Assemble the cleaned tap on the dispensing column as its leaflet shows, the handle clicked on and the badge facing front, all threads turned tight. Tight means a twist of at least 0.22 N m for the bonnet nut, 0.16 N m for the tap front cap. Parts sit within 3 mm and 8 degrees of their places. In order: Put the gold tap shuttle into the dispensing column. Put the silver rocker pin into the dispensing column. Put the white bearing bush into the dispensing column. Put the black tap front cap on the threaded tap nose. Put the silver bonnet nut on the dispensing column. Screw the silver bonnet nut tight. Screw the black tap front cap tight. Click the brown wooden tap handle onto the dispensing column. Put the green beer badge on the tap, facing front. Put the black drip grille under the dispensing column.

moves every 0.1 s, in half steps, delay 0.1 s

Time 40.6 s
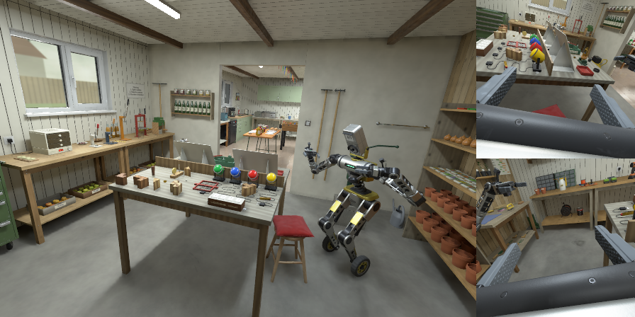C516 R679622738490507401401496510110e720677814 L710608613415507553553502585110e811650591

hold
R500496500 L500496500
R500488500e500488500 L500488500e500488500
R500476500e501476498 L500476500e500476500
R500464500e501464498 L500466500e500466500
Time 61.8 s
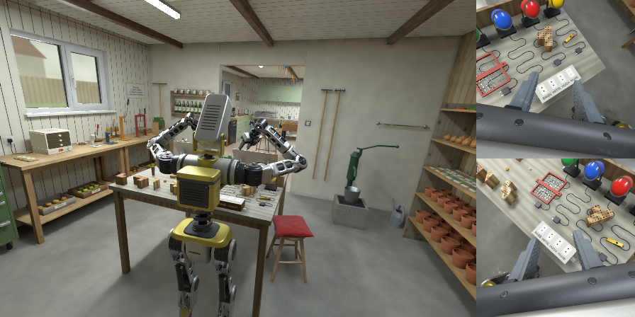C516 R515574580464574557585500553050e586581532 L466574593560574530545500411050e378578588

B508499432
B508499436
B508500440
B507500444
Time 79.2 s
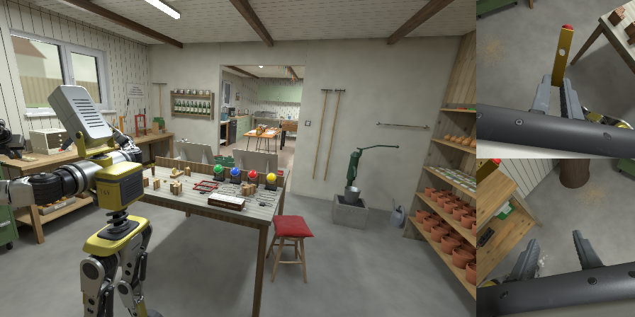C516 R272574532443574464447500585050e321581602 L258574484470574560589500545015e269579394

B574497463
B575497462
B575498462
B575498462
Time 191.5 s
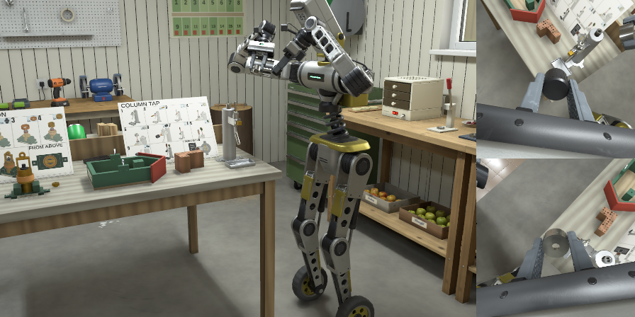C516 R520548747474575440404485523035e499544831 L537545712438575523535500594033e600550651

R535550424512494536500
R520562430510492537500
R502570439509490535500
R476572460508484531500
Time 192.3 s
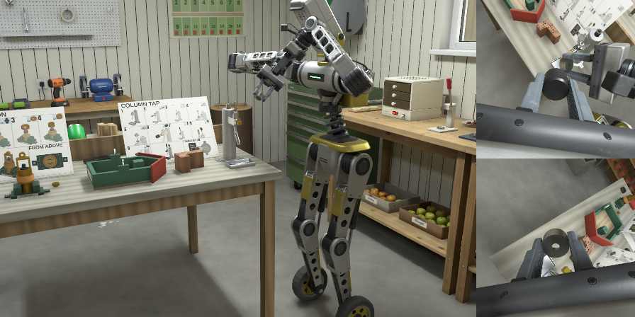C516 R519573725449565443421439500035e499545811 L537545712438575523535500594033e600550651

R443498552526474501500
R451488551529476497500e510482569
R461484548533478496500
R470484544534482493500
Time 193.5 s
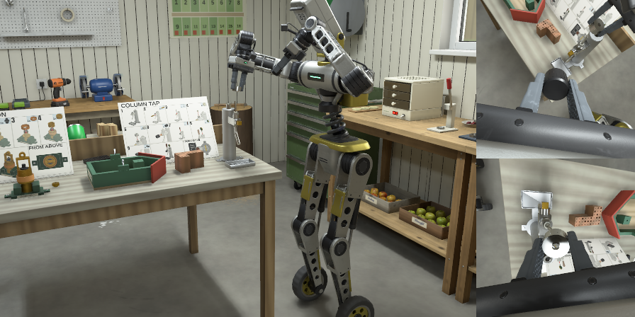C516 R498568752482597482429475434035e501538830 L537545712438575523535500594033e600550651

hold
hold
R499512496508500493500
R496526495515500483500
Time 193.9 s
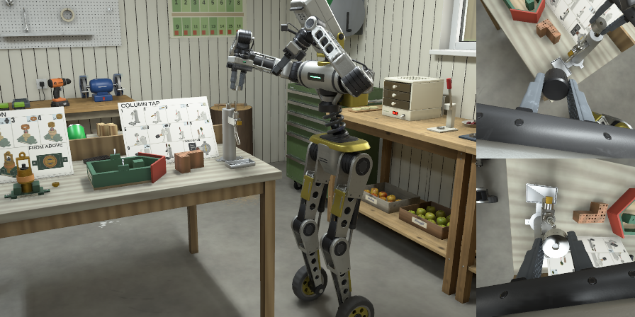C516 R498568753484598486430479432035e501537829 L537545712438575523535500594033e600550651

R495534491518500480500e498500473
R495536493516500481500e501492474
R496530495510500487500e500500483
R499528498e498508494
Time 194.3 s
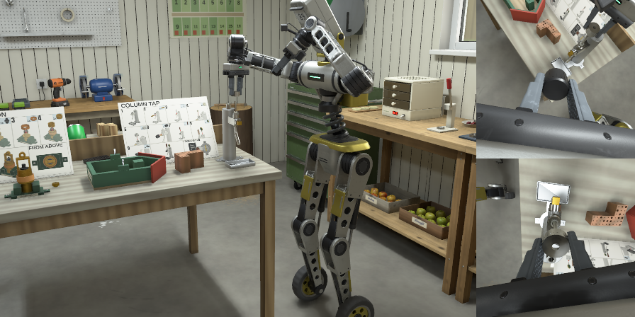C516 R497574751497600498428497430035e500537822 L537545712438575523535500594033e600550651

R500528500
R500530500500500500500
R500538500
R500546500
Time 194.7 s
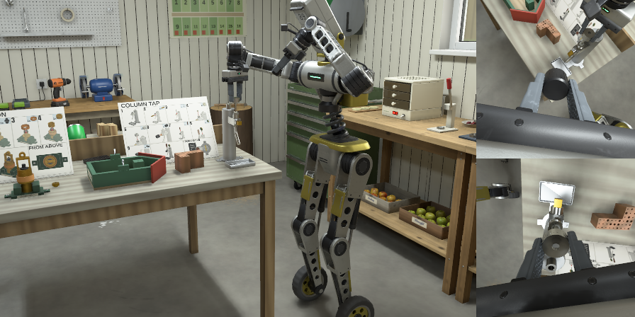C516 R497581751500600500428500430035e500539822 L537545712438575523535500594033e600550651

R500548500
R500542500
R500532500
R500522500
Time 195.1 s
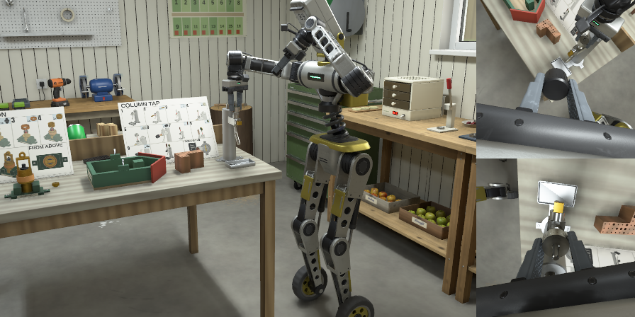C516 R497591751500600500428500430035e499544823 L537545712438575523535500594033e600550651

R500512500
hold
hold
R500508500500544500500
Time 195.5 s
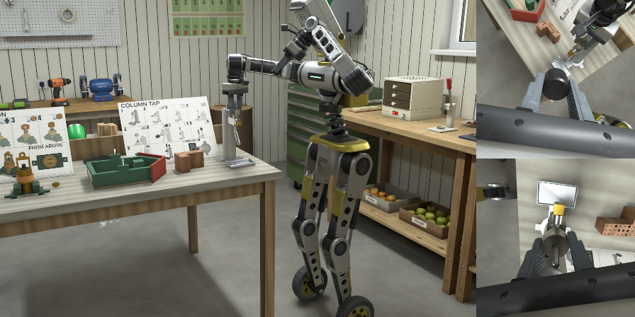C516 R497593751500600500428500430035e499545823 L537545712438575523535500594033e601550651

R500508500500590500500
R500508500500606500500
R500508500500608500500e502490499
R500508500500608500500e503488501
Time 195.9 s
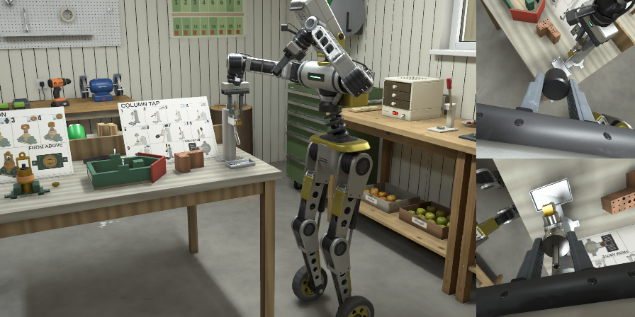C516 R497593751500600500403500475035e499545823 L537545712438575523535500594033e600550651

R500508500500608500500
R500508500500608500500
R500508500500608500500
R502508499500608500500
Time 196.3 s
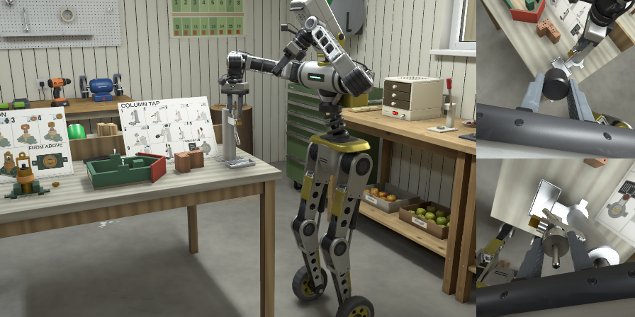C516 R497593751500600500415500553035e499542823 L537545712438575523535500594033e600550651

R502508499500608500500
R502508499500608500500e503488501
R502508499500608500500e503486501
R502508499500608500500e503490501
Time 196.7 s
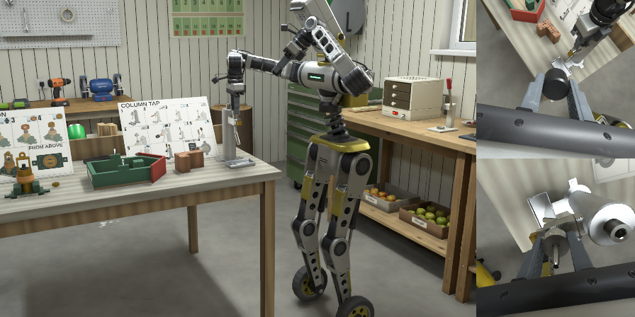C516 R497593751499600500480500598035e500540823 L537545712438575523535500594033e600550651

R502508499500608500500e503492501
R502508499499608498500e503492501
R502508499499608498500
R502508499500608500500
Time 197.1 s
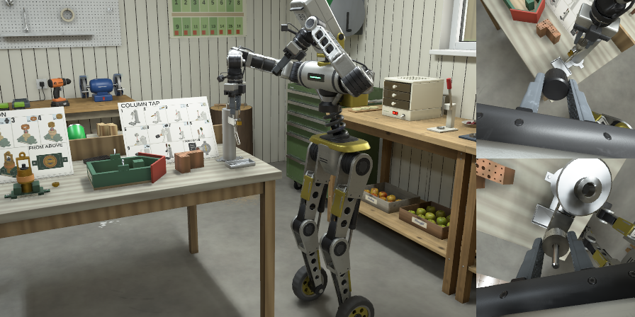C516 R497593751500600500557500582035e500538823 L537545712438575523535500594033e600550651

R502508499500600500500
R501508497500562500500
R501508497500522500500
hold
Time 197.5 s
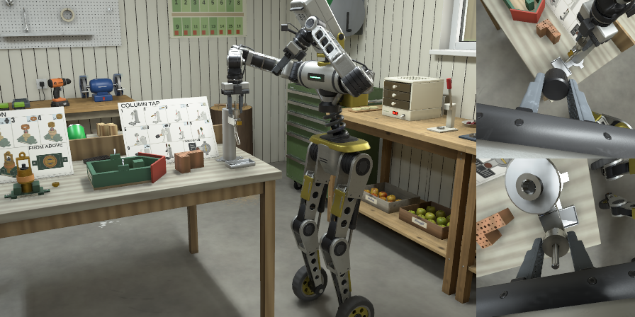C516 R497593751500600500595500530035e501536823 L537545712438575523535500594033e600550651

hold
R501508497500500500511
hold
hold
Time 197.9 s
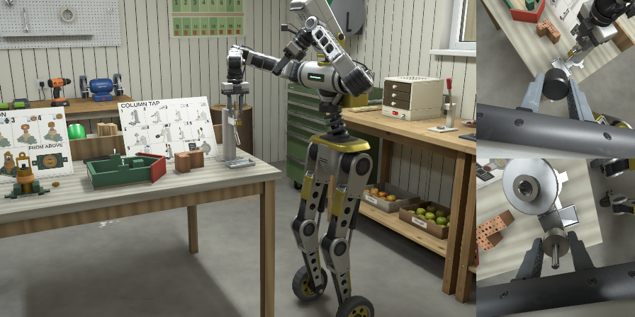C516 R497594751500600500596500528046e501536823 L537545712438575523535500594033e600550651

hold
R501498502500476500500
R500498500500434500500
R500498500500404500500
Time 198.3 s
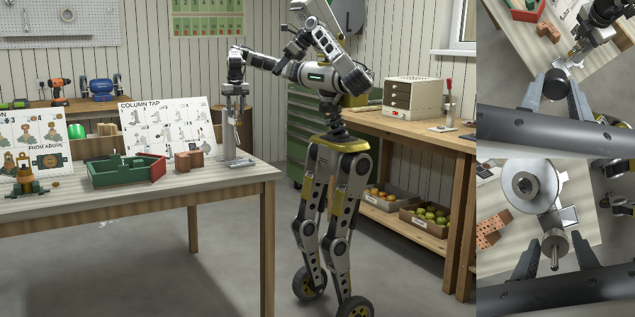C516 R497594751500600500594500535046e501536823 L537545712438575523535500594033e600550651

R500498500500394500500
R500498500500392500500
R500498500500390500500e498504501
R498498501500390500500
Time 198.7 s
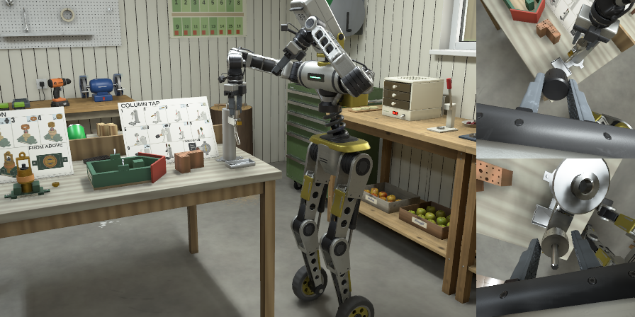C516 R497594751500600500543500590046e500539823 L537545712438575523535500594033e600550651

R500500500500392500500
R500500500500392500500
R499498498500392500500
R500500500500392500500
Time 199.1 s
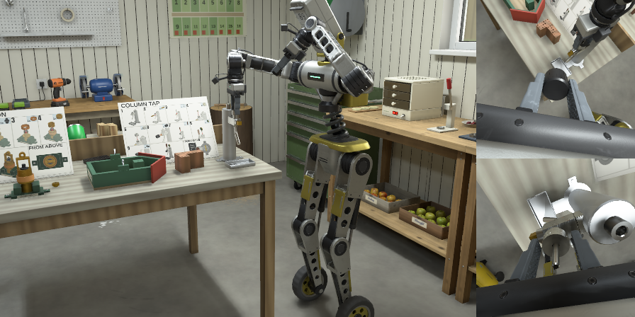C516 R497593751500600500463500593046e499541823 L537545712438575523535500594033e601550651

R500500500500392500500
R500500500500392500500
R500500500500392500500e500502500
R500500500500392500500
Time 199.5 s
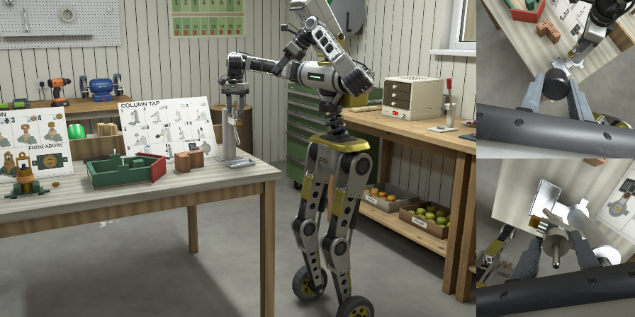C516 R497593751500600500407500537046e499544823 L537545712438575523535500594033e601550651

R500500500500392500500
R500500500500392500500
R500500500500392500500
R500500500500392500500
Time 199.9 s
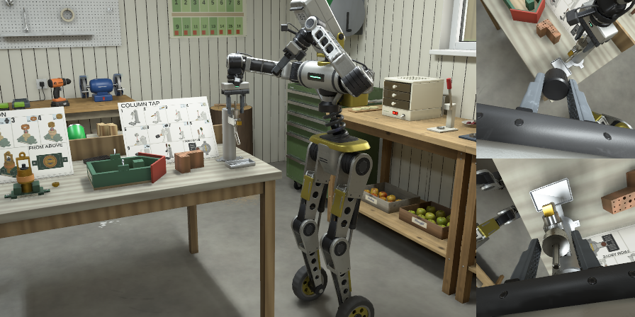C516 R497593751500600500410500457046e499545823 L537545712438575523535500594033e600550651

R500500500500392500500
R500502500502392499500e500500500
R500500500500392500500
R500500500500392500500
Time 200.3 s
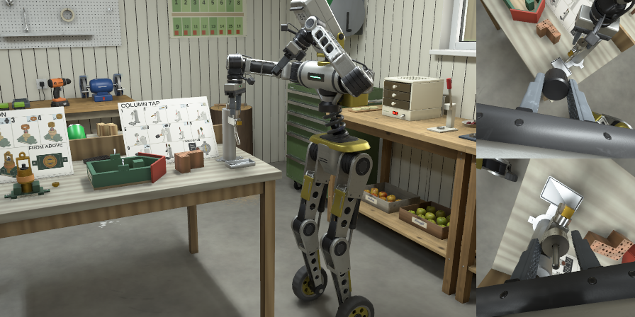C516 R497593751500600500469500405046e498546823 L537545712438575523535500594033e600550651

R500502500500392500500
R499500498500392500500
R500500500500392500500
R500500500500392500500
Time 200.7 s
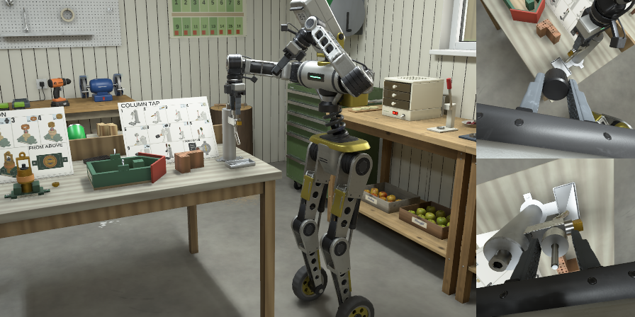C516 R497593751500600500548500412046e498548823 L537545712438575523535500594033e600550651

R500500500500392500500
R500500500501416502500
R500500500501460502500
R500500500500490500500
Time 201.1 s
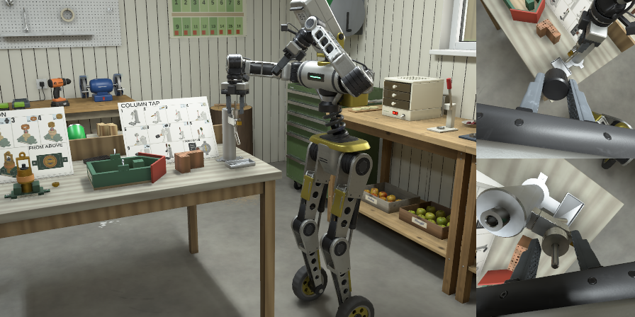C516 R497593751500600500595500468046e498550822 L537545712438575523535500594033e600550651

hold
hold
R500500500500500500460
R500500500500500500460
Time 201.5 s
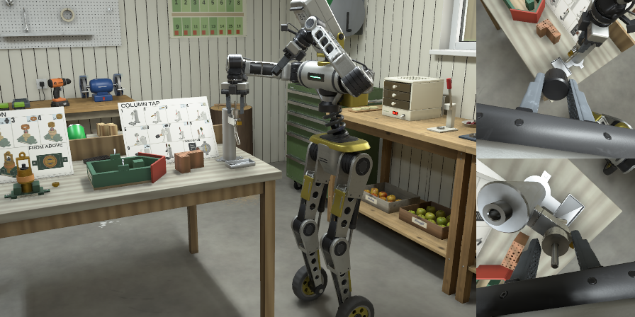C516 R497593751500600500596500473046e498550822 L537545712438575523535500594033e600550651

R500500500500500500462
hold
R500500500500524500500
R500500500500568500500e501488497
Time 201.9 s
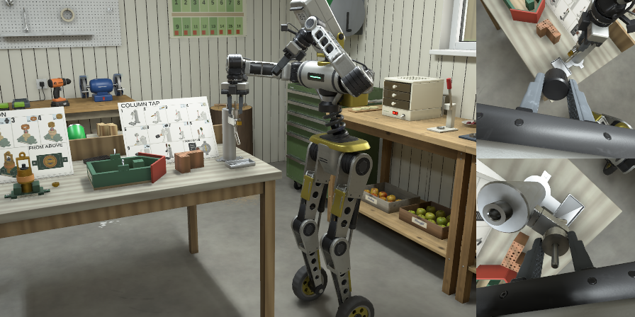C516 R497593751500600500596500473035e498550822 L537545712438575523535500594033e600550651

R500500500500598500500
R500500500500608500500
R502500499500608500500
R502500499500608500500
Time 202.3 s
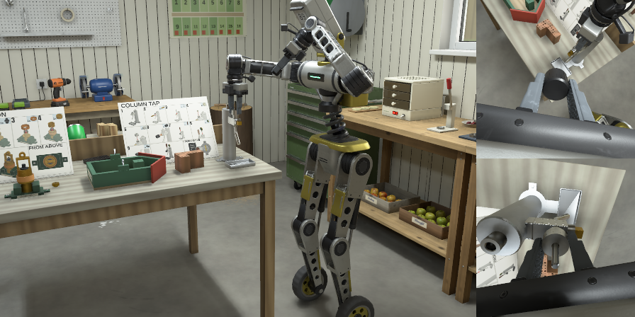C516 R497593751500600500561500421035e498548823 L537545712438575523535500594033e600550651

R502500499500608500500
R502500499500608500500e502486499
R502500499500608500500
R502500499500608500500
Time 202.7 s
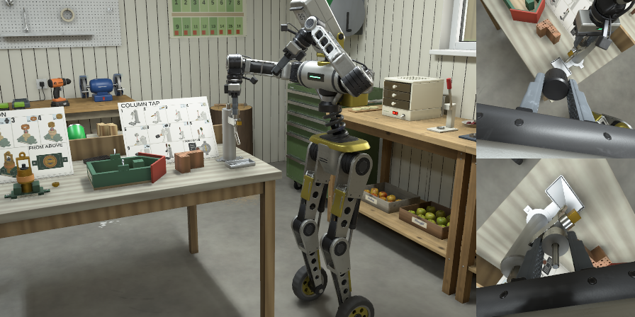C516 R497593751500600500484500401035e498547823 L537545712438575523535500594033e600550651

R502500499500608500500
R501500497500608500500
R501500497500608500500
R501500497498608501500
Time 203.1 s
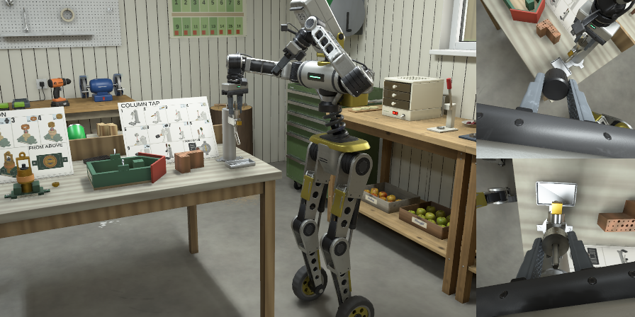C516 R497593751500600500417500444035e499545823 L537545712438575523535500594033e600550651

R501500497498608501500
R501500497500610500500e503486501
R501500497500610500500
R499500498501608502500
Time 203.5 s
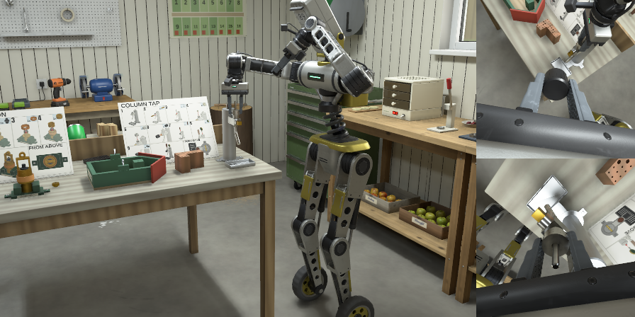C516 R497594751500600500403500522035e499544823 L537545712438575523535500594033e600550651

R499500498501608502500
R499500498501608502500
R499500498501608502500
R499500498501608502500e504484499
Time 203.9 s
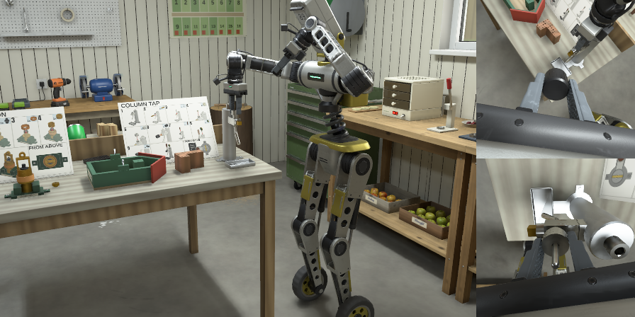C516 R497594751500600500450500586035e499542823 L537545712438575523535500594033e600550651

R499500498501608502500
R499500498500608500500
R499500498500608500500
R500500500500610500500
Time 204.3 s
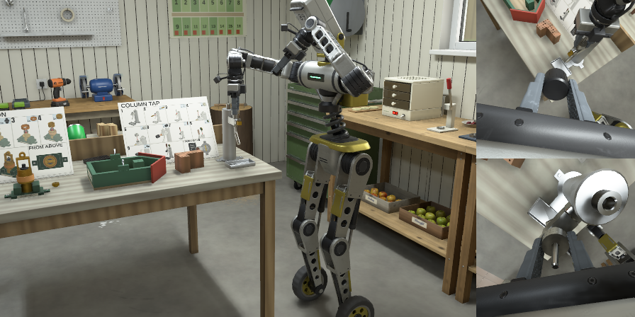C516 R497594751500600500528500596035e500539823 L537545712438575523535500594033e600550651

R500500500500610500500
R500500500500608500500e504482500
R500500500500584500500
R500500500500540500500
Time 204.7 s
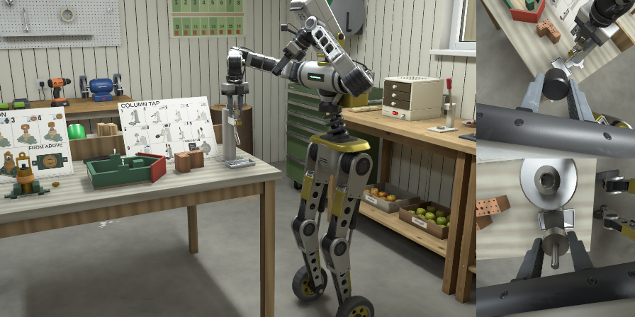C516 R497594751500600500589500545035e500537823 L537545712438575523535500594033e600550651

R500500500500510500500
hold
hold
R500500500500500500511
hold
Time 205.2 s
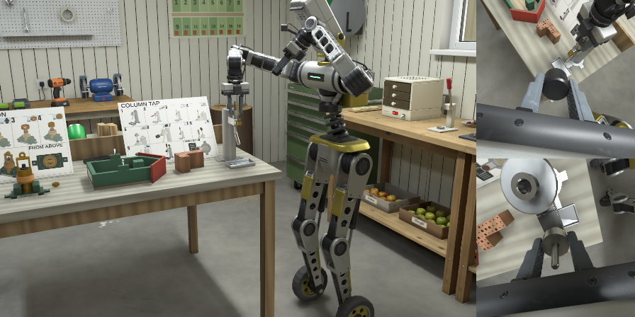C516 R497594751500600500596500528035e501536823 L537545712438575523535500594033e601550651

hold
hold
R500500500500476500500
R500500500500432500500
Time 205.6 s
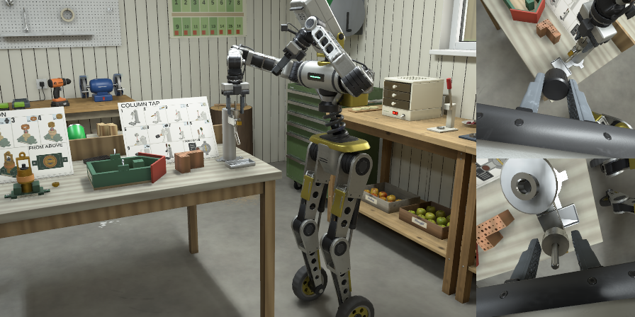C516 R497594751500600500596500528046e501536823 L537545712438575523535500594033e601550651

R500500500500402500500
R500502500500394500500
R500502500500392500500
R500500500500392500500
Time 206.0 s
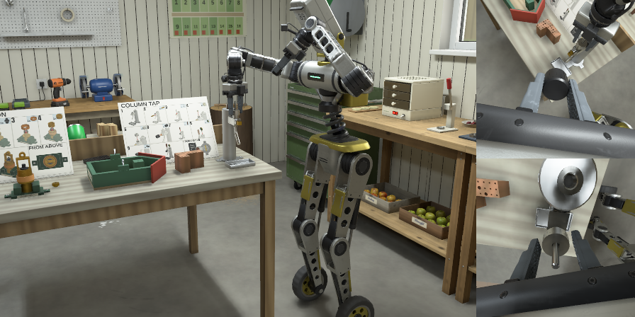C516 R497594751500600500561500580046e500538823 L537545712438575523535500594033e601550651

R498500501501392502500
R498500501501392502500e499504498
R500500500500392500500
R502500499500390500500
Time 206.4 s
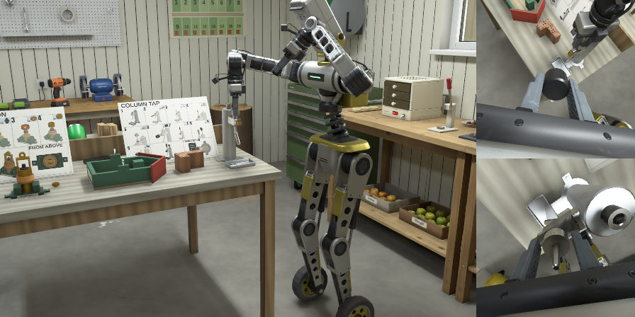C516 R497594751499600500483500599046e499541823 L537545712438575523535500594033e601550651

R500500500500392500500
R500500500502392499500
R500500500502392499500
R500500500500392500500
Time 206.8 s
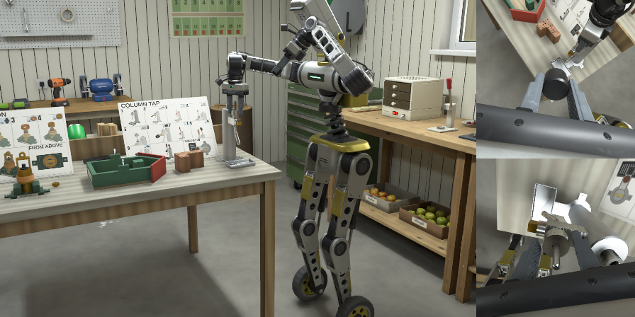C516 R497594751500600500417500555046e499543823 L537545712438575523535500594033e600550651

R500500500500392500500e500504504
R500500500500392500500
R500500500500392500500
R500500500500392500500
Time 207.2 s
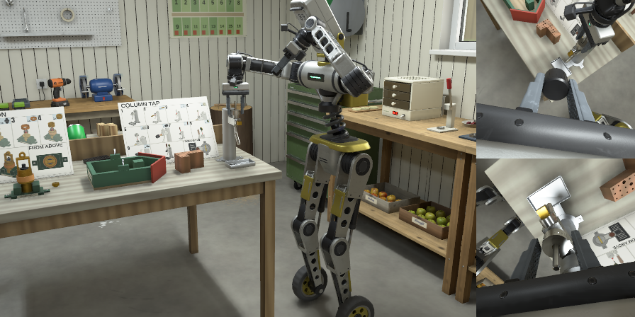C516 R497594751499600500403499477046e499545823 L537545712438575523535500594033e600550651

R500500500502392499500
R500500500502392499500
R500502500500392500500e499504498
R500500500500392500500
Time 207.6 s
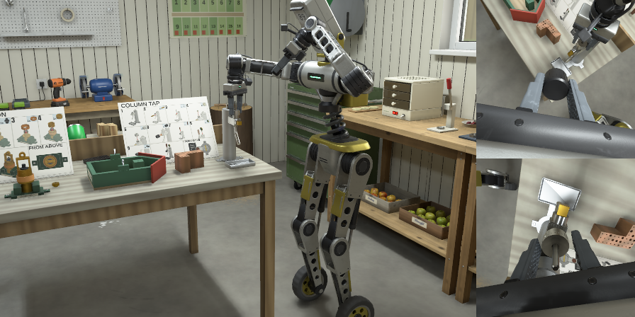C516 R497594751500600500450500413046e498547823 L537545712438575523535500594033e600550651

R500498500500392500500
R500500500502392499500
R500500500502392499500
R500500500500392500500
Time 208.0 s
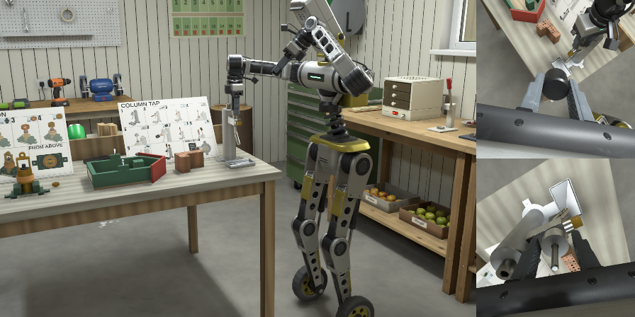C516 R497594751499600500529500404046e498548823 L537545712438575523535500594033e600550651

R500500500500392500500e500500500
R500500500500392500500
R500500500500416500500
R500502500502458499500
